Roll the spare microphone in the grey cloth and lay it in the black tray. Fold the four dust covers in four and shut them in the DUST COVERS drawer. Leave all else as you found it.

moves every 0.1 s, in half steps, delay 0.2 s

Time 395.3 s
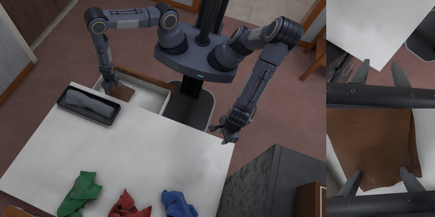C562 R436822449500600500442500418079e437685454 L581752344500600500486500599044e608638393

R492500497500490500500
R492500497500492500500
R492500497500492500500
R494500496500492500500
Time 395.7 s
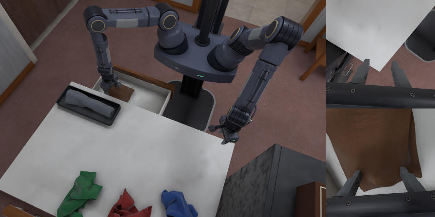C562 R434822449500600500447500415079e436685457 L581752344500600500486500599044e608638393

R494500496500492500500
hold
hold
hold
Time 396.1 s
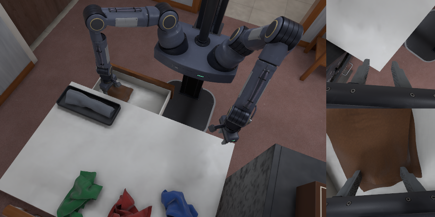C562 R433822448500600501452501413079e435685459 L581752344500600500486500599044e608638393

R501492502
R501482502
R501476502
R502474499
R503474501
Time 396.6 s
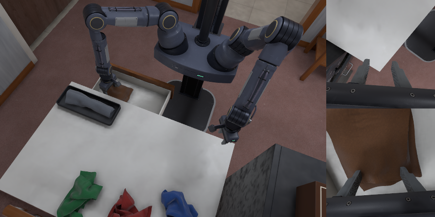C562 R433819448500600501452500412079e435683460 L581752344500600500486500599044e608638393

R503476501
R501484502
hold
hold
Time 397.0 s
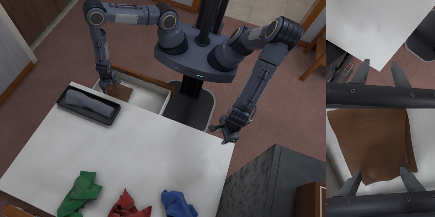C562 R433815448500600501452500412079e436679461 L581752344500600500486500599044e608638393

hold
R507500519504498499487
R513500538509496496474
R514500546510496494500
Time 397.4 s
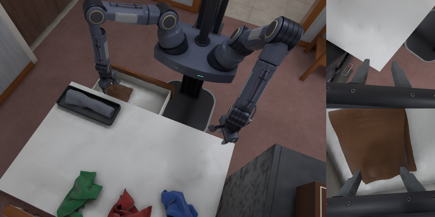C562 R433815449500600501452501412079e436679462 L581752344500600500486500599044e608638393

R513500544510496494461
R514502540511496496500
R512502536513496495460
R510502531512496493473
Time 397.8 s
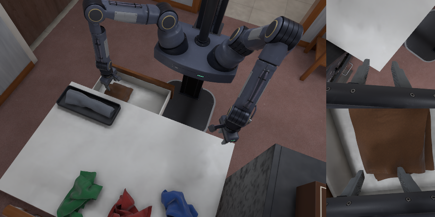C562 R435815458504599509455510411054e435679465 L581752345500600500486500599044e608638393

R508504531512496493474
R508506527511496496500
R508504520511496496486
R507504517511496496500
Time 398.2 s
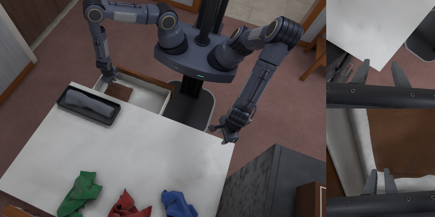C562 R437816464508598518458520411013e434681466 L581752344500600500486500599044e608638393

R504506516510496494500
R502510510
R500514506504498499500
R501516504
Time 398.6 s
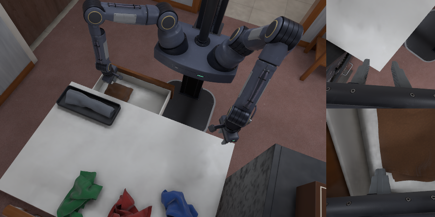C562 R438818467511596525461527412000e433684466 L581752344500600500486500599044e608638393

R501516502
R501512502
R501508502
R503506501
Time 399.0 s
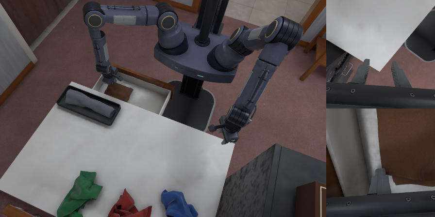C562 R438821467511596526462528412000e433688465 L581752344500600500486500599044e608638393

R503506501
hold
hold
R498504501
R496504500
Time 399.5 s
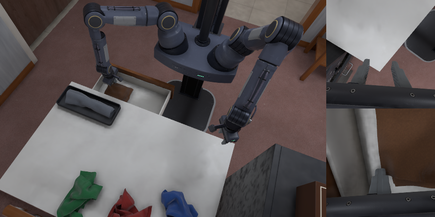C562 R438822467511596526462528412000e433688465 L581752344500600500486500599044e608638393

R491502499
R491502499
R491502499
R491502499
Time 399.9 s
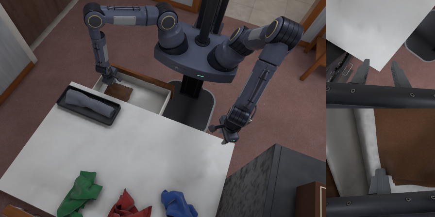C562 R436822467511596526462528412000e432689466 L581752344500600500486500599044e608638393

R489502500
R489502500
R491502499
R491502499
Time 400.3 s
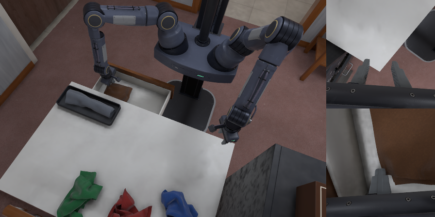C562 R434822466511596526462528412000e432689467 L581752344500600500486500599044e608638393

R491502499
R491502499
hold
hold
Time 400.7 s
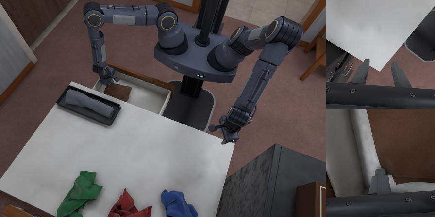C562 R433822466511596526462528412000e432689468 L581752344500600500486500599044e608638393

hold
R500494500
R500486500
R501480502
R503474501498502501510
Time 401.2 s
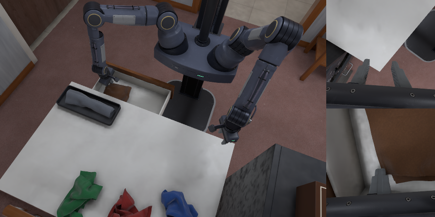C562 R432821466511596526462528412000e432688468 L581752344500600500486500599044e608638393

R500468496494506502509
R501462491491510506515e504462522
R502456482490512506500e507456519
R503450475490514506512
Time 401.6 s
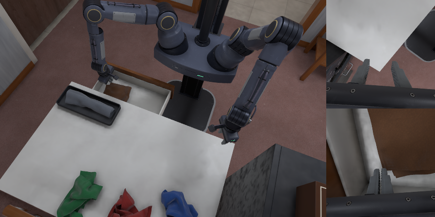C562 R432815465510597522458524413010e433682471 L581752344500600500486500599044e608638393

R501442470488514507500
R502442467489512504500
R502460478493508503500
hold
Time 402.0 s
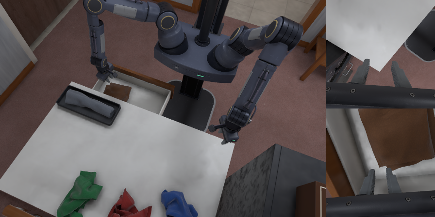C562 R432804459507599513449515415022e436671473 L581752344500600500486500599044e608638393

hold
hold
hold
R507460497495512504505
R512420491492526507511
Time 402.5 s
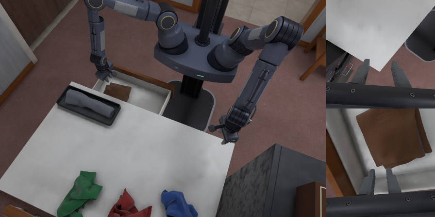C562 R432802458507599512448514416022e436670474 L581752344500600500486500599044e608638393

R514400486491532510500
R513408484490532508516
R512412480488532509500
R511418479490532508506
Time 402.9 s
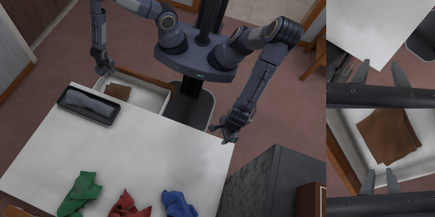C562 R434787456504600506434507426027e445653478 L581752345500600500486500599044e608638393

R511422474493534505500
R509426468498536501500
R506430461499536498500
R501430452500536500504
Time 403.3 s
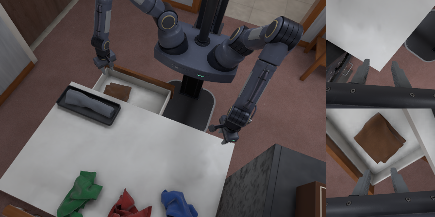C562 R436771451499600500418499443041e456641481 L581752344500600500486500599044e608638393

R497434443500538500500
R497438437500538500500
R495446433500536500500
R493454434500536500503
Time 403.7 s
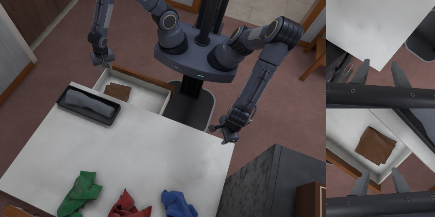C562 R436757440499600500406500467045e462635480 L581752344500600500486500599044e608638393

R493462434500534500500
R491466433499534498500
R488468425500532500500
R486472420500532500500
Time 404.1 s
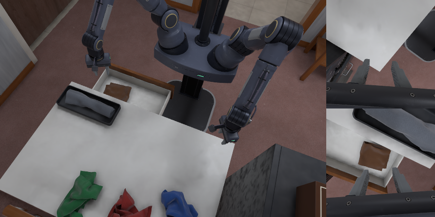C562 R434748426500600501400500491048e463635475 L581752344500600500486500599044e608638393

R487478417498532501500
R486484420498530501503
R490490446498520501500
hold
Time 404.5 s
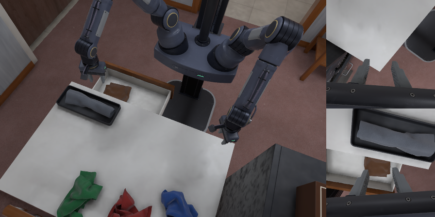C562 R431743409500600500401500515048e461639465 L581752344500600500486500599044e608638393

hold
R501498504
hold
hold
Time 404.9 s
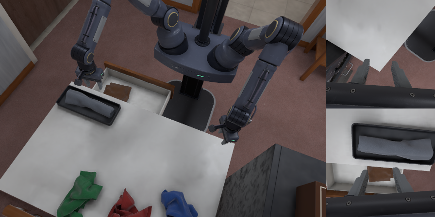C562 R430742405500600500402500521051e461640463 L581752345500600500486500599044e608638393

B504500500
B514500500
B529500500
B543500500
R500502494502500499500 B552500500
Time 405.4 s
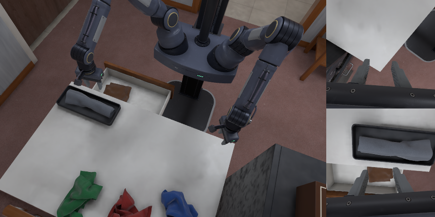C562 R429742402499600499402500520051e458640458 L580752342500600500486500599044e606638388

B557500500
B556500500
B550500500
B541500500
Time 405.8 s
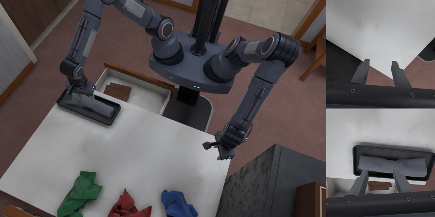C562 R421742381500600500402500520051e450640437 L572752321500600500486500599044e597638367

B527500500
hold
hold
hold
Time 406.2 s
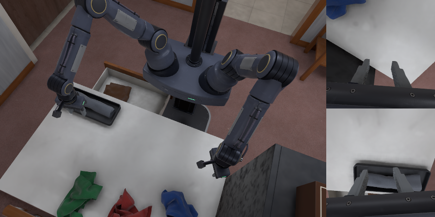C562 R415742367500600501402500520051e446640426 L566752307500600501486499599044e593637356

hold
hold
hold
hold
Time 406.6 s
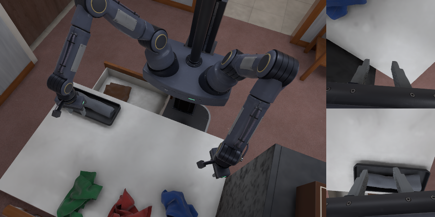C562 R416742368500600500402500520051e446640426 L567752308500600500486500599044e593638356

R502498499500498500500
R501502476500484500500
R501508452500470500500
R501512442500462500500
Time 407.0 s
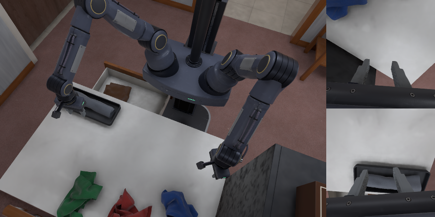C562 R415742367500600500402500519051e445641425 L566752308500600500486500599044e593638356

R501512442500462500500
R501514444498462501500
R502514445498462501500
R502516445498460501500
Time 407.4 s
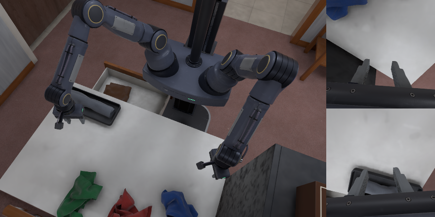C562 R415745355500600501400500493051e442648417 L566752307500600500486500599044e593638356

R501516448500460500500
R501520448500460500500
R502520450500462500500
R504520451498462501500
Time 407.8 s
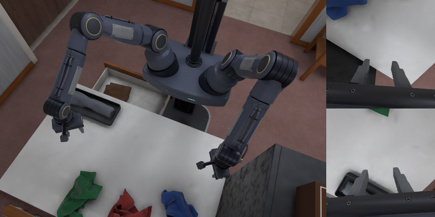C562 R415749344500600501406500465051e440656408 L566752307500600500486500599044e593638356

R503520454498462501500
R504524455498462501500
R504526455500462500500
R504530455500460500500
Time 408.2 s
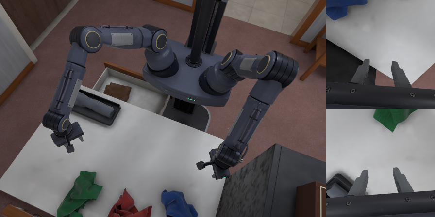C562 R416753334500600500419500441051e440665401 L566752307500600500486500599044e593638356

R504530455498460501500
R505532457498462501500
R505532459498462501500
R506534461501460502500
